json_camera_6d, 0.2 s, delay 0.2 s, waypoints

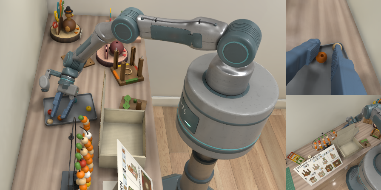R -382 86 1547, -31 94 -13, -95 -30 9, 29. Base. Camera 1218, 10 -71 -70
{"arm": {"position": [-0.382, 0.086, 1.547], "rotation": [-0.046, -0.147, -0.988, -0.950, -0.301, 0.089], "gripper": 0.029}, "base": [0.000, 0.000, 0.000]}

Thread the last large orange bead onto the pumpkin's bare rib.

{"arm": {"position": [-0.377, 0.092, 1.552], "rotation": [-0.046, -0.142, -0.989, -0.950, -0.299, 0.087], "gripper": 0.029}, "base": [0.000, 0.001, 0.000]}
